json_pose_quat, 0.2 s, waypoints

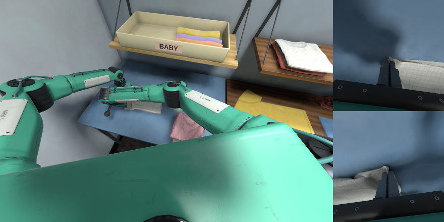R 593 202 20, 27 -14 -95, 37 93 -4, 2. L 691 180 14, -1 -6 -100, -29 -95 6, 2. Base. Camera 121 -11 687, 49 -9 -87, -18 -98 0
{"right": {"position": [0.593, 0.202, 0.020], "rotation": [0.149, 0.181, 0.971, -0.046], "gripper": 0.002}, "left": {"position": [0.691, 0.180, 0.014], "rotation": [0.032, 0.989, -0.147, 0.001], "gripper": 0.002}, "base": [0.000, 0.000, 0.000]}

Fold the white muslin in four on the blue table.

{"right": {"position": [0.592, 0.199, 0.027], "rotation": [0.150, 0.182, 0.971, -0.045], "gripper": 0.003}, "left": {"position": [0.690, 0.175, 0.021], "rotation": [0.029, 0.988, -0.151, -0.002], "gripper": 0.003}}
